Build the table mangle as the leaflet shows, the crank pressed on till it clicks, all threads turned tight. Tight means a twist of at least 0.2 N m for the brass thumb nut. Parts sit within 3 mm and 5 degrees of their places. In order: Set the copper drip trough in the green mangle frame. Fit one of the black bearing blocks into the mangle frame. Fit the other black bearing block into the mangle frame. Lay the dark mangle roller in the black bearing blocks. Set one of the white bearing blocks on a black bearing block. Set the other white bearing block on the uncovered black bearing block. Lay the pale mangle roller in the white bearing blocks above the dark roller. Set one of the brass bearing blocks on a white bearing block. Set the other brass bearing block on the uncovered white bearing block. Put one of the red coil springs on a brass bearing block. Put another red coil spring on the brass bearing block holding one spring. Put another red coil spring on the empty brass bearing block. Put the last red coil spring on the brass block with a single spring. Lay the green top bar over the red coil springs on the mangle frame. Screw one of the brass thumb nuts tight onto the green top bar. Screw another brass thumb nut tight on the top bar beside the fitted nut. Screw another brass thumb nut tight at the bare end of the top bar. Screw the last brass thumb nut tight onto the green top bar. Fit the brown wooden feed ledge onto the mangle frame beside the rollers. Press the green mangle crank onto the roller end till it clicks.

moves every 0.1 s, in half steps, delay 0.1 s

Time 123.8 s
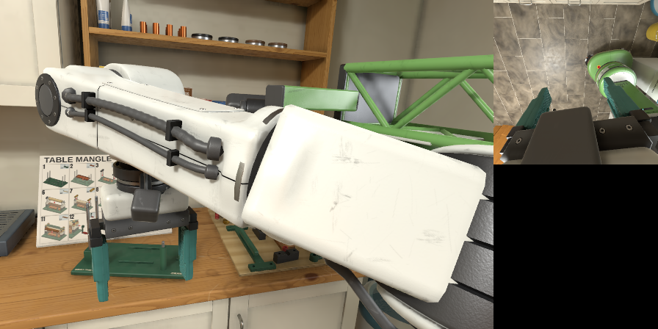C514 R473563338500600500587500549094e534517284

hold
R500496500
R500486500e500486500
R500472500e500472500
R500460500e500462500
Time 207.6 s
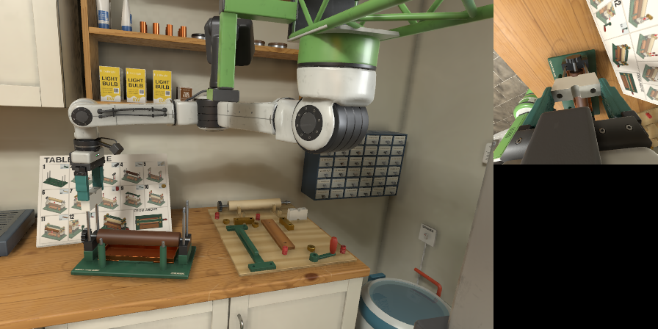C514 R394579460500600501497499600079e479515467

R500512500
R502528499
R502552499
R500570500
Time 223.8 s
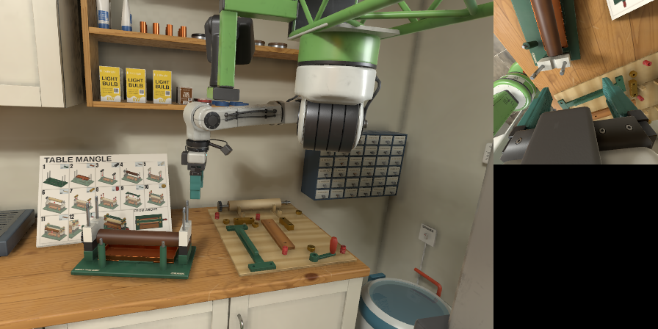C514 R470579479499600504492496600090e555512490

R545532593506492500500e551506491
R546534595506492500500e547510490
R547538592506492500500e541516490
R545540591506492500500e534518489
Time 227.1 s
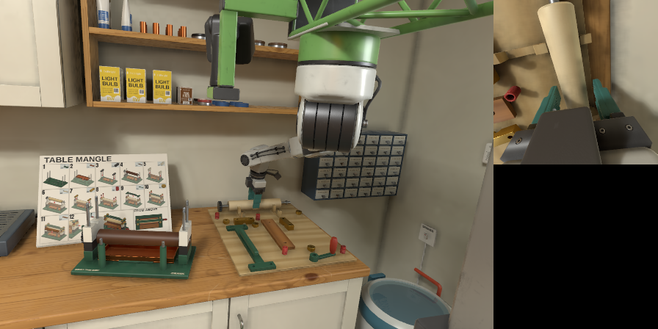C514 R515621570493598520470479593059e557536487

hold
hold
hold
R500500500500500500473
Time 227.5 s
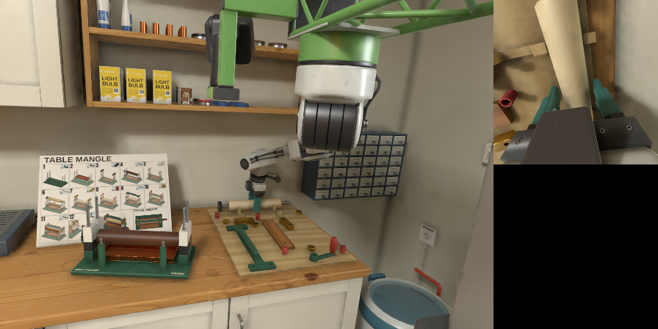C514 R515623570494598520470479593059e556537486

hold
hold
hold
hold
hold
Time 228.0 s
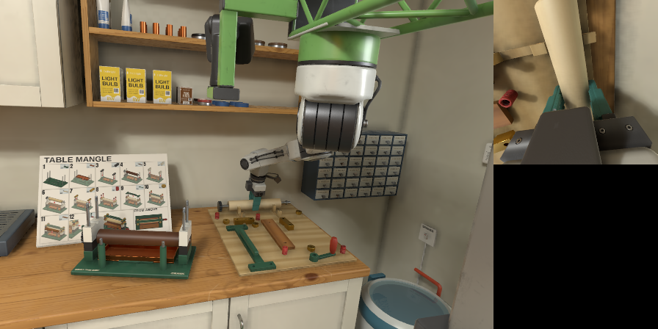C514 R515624570494598520470479593044e556537486

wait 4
R499488498
R499474498
R499446496
R497428490e535452506
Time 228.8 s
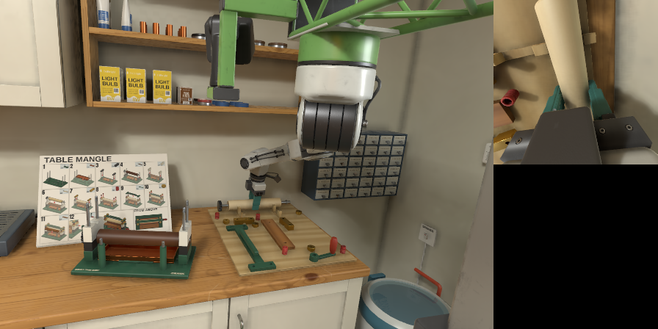C514 R515621570494598520470479593043e559534487

R493422471500500500500
R486430446498502499500
R479452423496504499500
R471474406496506499500e550474487
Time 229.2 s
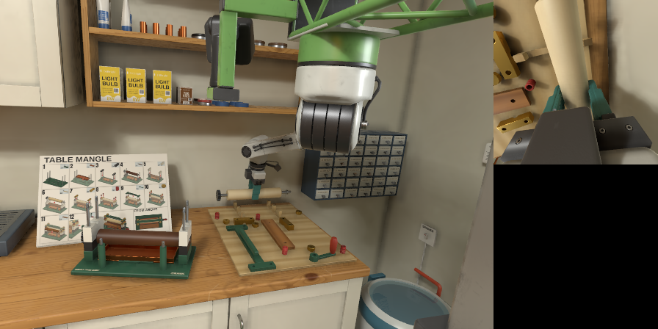C514 R513607562495598519471480594043e570525486

R466488395496506499500e542482487
R461488393496506499500e529488491
R455484394494506500500e517490495
R453474399496504499500e510490497
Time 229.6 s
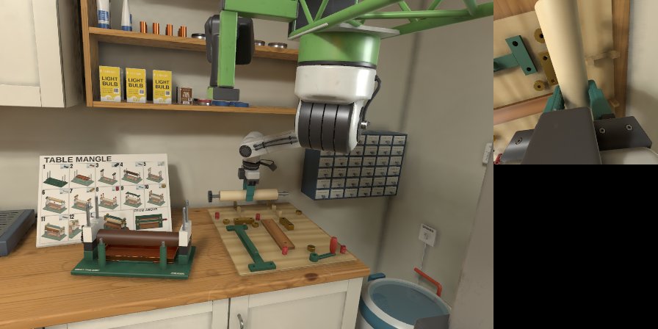C514 R505604540496599516476483596043e576522484

R452462404496504499500e501482502
R449454407496506499500e490474507
R445448410496506499500e480472510
R442446413494504500500e474478510
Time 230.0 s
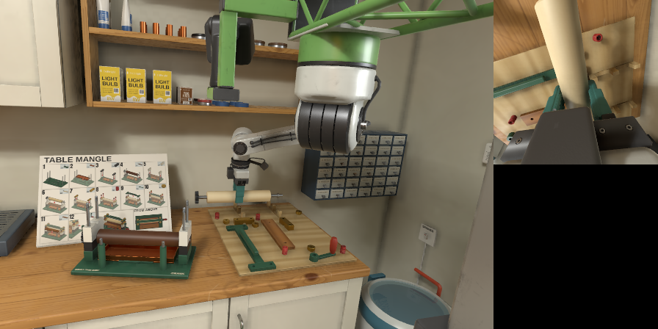C514 R495597520498599514480486597043e575517485

R439446416494506502500e465478515
R433452416496506501500e453482517
R431456417496506499500e441486518
R425456420496504499500e431480519
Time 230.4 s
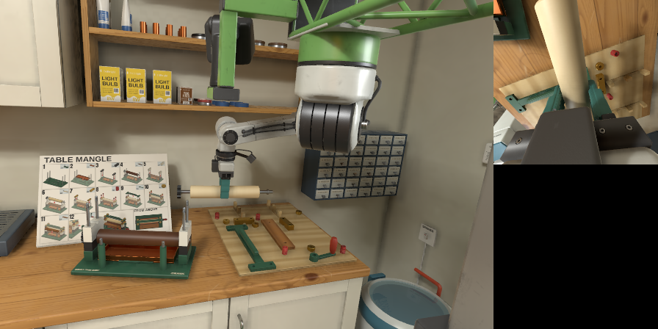C514 R484588504498599511484489598043e569515487

R424464421494504500500e426486516
R420464422494506500500e419488514
R416462425496506501500e414488512
R414466430496506501500
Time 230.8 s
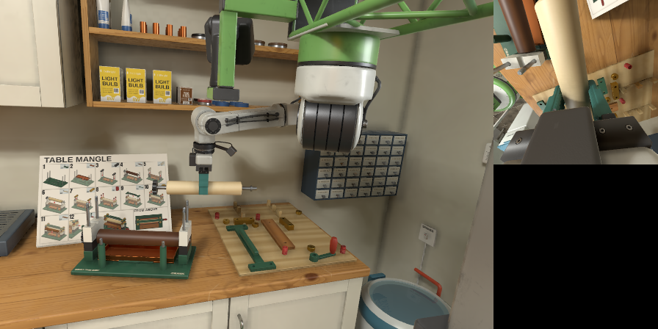C514 R466580486500600506489494599043e549511491

R411468435496506501500
R410472438496504499500
R408474438496504499500e398486489
R407476443496506501500e399486483
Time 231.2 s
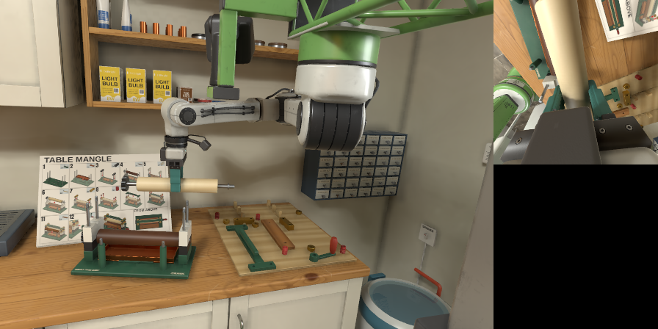C514 R447574472500600503492497600043e527510490

R414482451496506501500e413494481
R425492460496504501500e425500479
R446516473e447512485
R468544483498502501500e465526488
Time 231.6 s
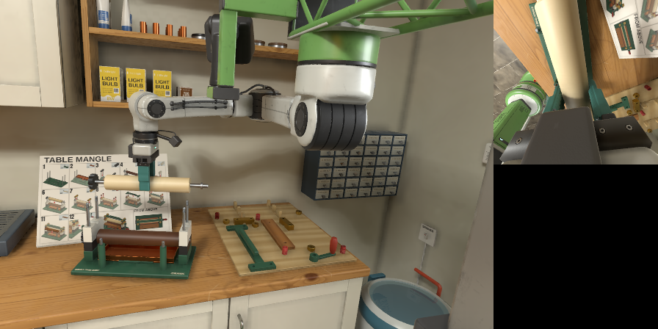C514 R429573462500600501496499600043e511510486

R485574492e483546493
R497592497e494554495
R502586499e496550495
R502570501e501542496
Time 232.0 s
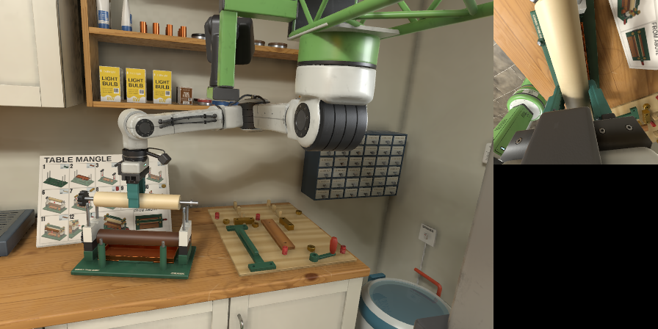C514 R426589460500600500497500600043e508521484

R502538499e501524498
R502510499e502508499
Re502496501
hold
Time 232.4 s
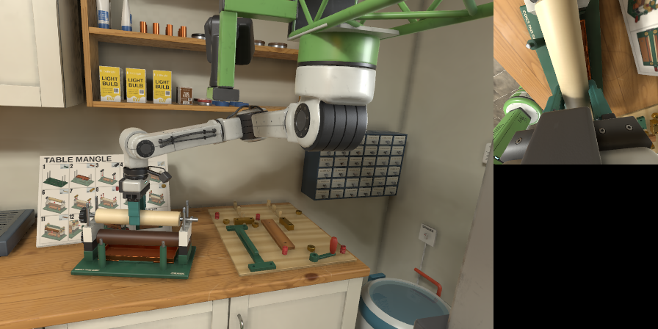C514 R427597460500600500497500600043e508524484

hold
R500496500
R500500500
R502506499
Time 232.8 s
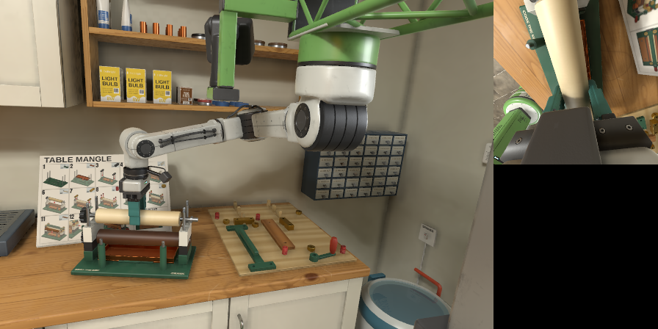C514 R427598461500600500497500600043e508524484

R502510499
R500512500
R500512500
R502510499
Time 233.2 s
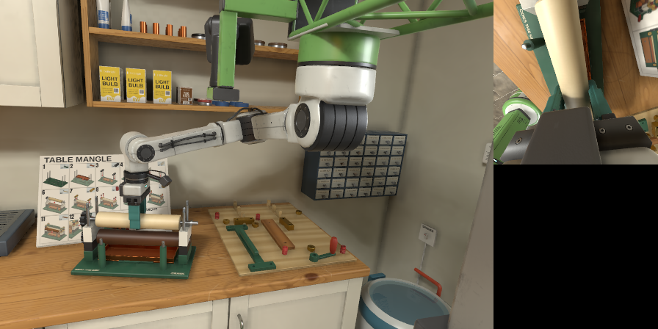C514 R427601461500600500497500600043e508526484

R502512499501500502510
hold
R500500500500500500500
hold
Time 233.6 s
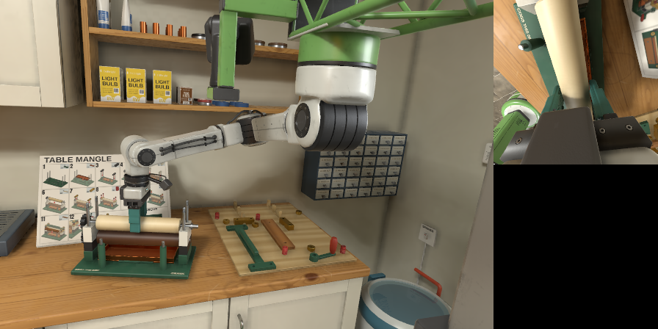C514 R427603461500600500497500600053e508527484

hold
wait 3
R501502498
hold
hold
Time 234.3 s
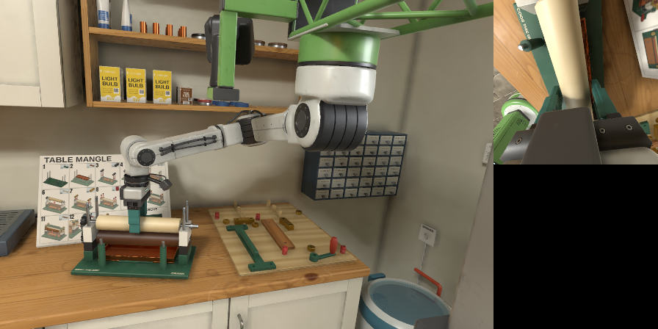C514 R427603461500600500497500600053e508528483

R500498500
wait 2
R500488500
R500472500
R502448501e504464507
